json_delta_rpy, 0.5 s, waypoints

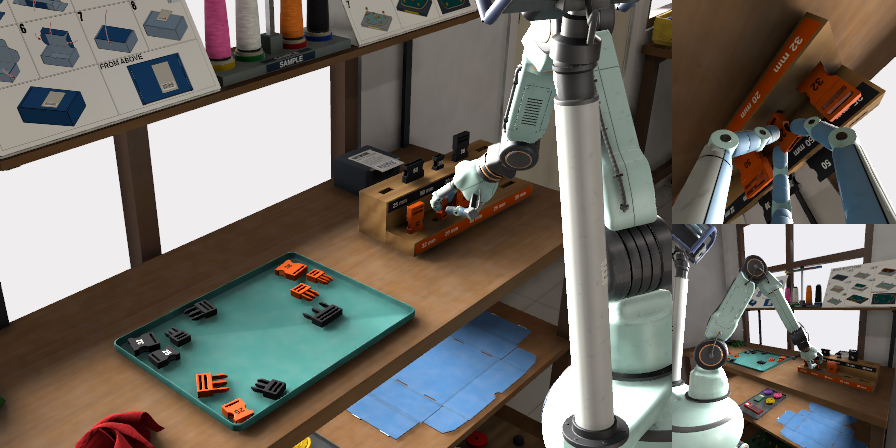R 451 -219 80, 68 -5 -73, 73 12 67, 21, tips 0 -14 143, 19 6 146, -20 6 146. Base. Camera -492 1137 879, 61 -65 -46, -73 -68 -1

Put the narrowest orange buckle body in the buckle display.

{"arm": {"position": {"x": 16.0, "y": -7.8, "z": -4.3}, "rotation": {"roll": 6.9, "pitch": -3.4, "yaw": -6.2}, "grip": 0.04, "thumb": {"thumb_x": 0.0, "thumb_y": 0.3, "thumb_z": 0.0}, "index": {"index_x": -11.9, "index_y": -1.5, "index_z": -3.9}, "middle": {"middle_x": 11.8, "middle_y": -1.5, "middle_z": -3.9}}, "base": {"forward": -0.1, "left": 0.2, "turn_left": 0.0}}
